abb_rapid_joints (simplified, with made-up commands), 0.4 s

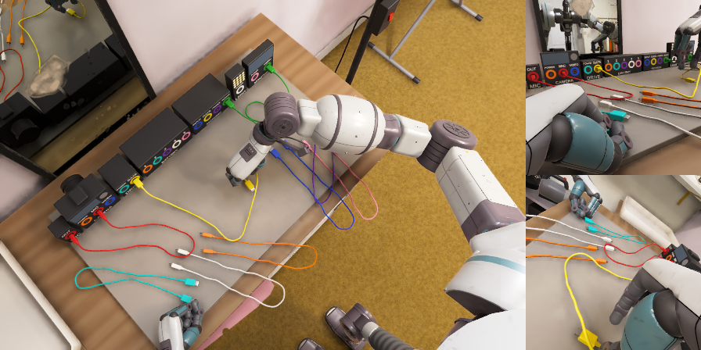R joints 60 42 -41 107 78 -73 -40, 647 -117 70, 7 3 -100, 13 99 4, 14, tips 22 34 153, 23 83 154, 9 54 92. L joints 2 14 19 126 65 -65 -14, 484 238 -6, 14 -57 -81, -94 18 -29, 0, tips 48 -78 127, 30 -52 80, 8 -50 80. Torso joints 481. Base. Camera 374 84 1095, 22 -22 -95, -70 -71 0
T_ROB_R: MoveAbsJ [60.2,42.0,-41.4,106.6,78.3,-73.0,-40.5], v10, fine, tool0;
T_ROB_R: g_MoveTo 13.6;
T_ROB_R: Set_thumb [21.8,34.2,153.0];
T_ROB_R: Set_index [22.9,82.5,154.4];
T_ROB_R: Set_middle [8.8,53.9,92.4];
T_ROB_L: MoveAbsJ [1.9,14.0,18.8,125.6,65.0,-64.8,-14.1], v10, fine, tool0;
T_ROB_L: g_MoveTo 0.0;
T_ROB_L: Set_thumb [47.8,-78.4,126.5];
T_ROB_L: Set_index [29.6,-52.4,80.1];
T_ROB_L: Set_middle [7.6,-50.0,79.6];
Set_torso [481.5];
Set_base [0.0,0.0,0.0];

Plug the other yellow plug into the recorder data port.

T_ROB_R: MoveAbsJ [59.7,42.0,-41.8,106.9,77.7,-72.9,-40.1], v30, fine, tool0;
T_ROB_R: g_MoveTo 15.1;
T_ROB_R: Set_thumb [22.2,34.0,153.0];
T_ROB_R: Set_index [22.9,83.5,154.4];
T_ROB_R: Set_middle [8.8,54.0,92.6];
T_ROB_L: MoveAbsJ [1.9,13.7,18.7,124.2,66.1,-64.7,-14.6], v20, fine, tool0;
T_ROB_L: Set_thumb [46.5,-79.1,125.7];
T_ROB_L: Set_index [29.7,-52.7,79.8];
T_ROB_L: Set_middle [7.6,-49.0,81.3];
